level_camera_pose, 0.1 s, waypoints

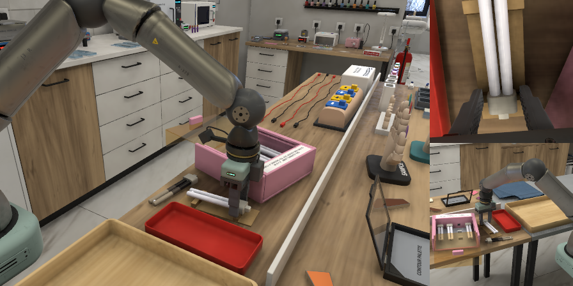R 66 436 617, 0 100 0, 42 0 91, 43. Camera 1283, 1 42 91, 100 -3 0
R517609404500600500542500591043

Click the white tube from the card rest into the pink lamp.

R517609404500600500542500591000
